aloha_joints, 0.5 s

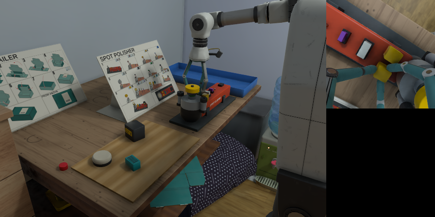R joints 93 74 -102 81 -88 79 94, 514 -498 852, 0 0 -100, -4 100 0, 23, tips 0 -15 198, 17 10 199, -16 9 200. Torso joints 334. Base. Camera -3 468 1297, 53 -73 -44, -81 -59 0
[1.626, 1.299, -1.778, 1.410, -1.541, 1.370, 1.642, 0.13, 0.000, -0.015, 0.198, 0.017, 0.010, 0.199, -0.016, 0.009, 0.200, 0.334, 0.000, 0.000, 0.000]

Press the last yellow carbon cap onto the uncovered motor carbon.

[1.637, 1.303, -1.770, 1.419, -1.543, 1.388, 1.646, 0.19, 0.000, -0.022, 0.199, 0.023, 0.013, 0.199, -0.021, 0.012, 0.200, 0.334, 0.000, 0.000, 0.000]
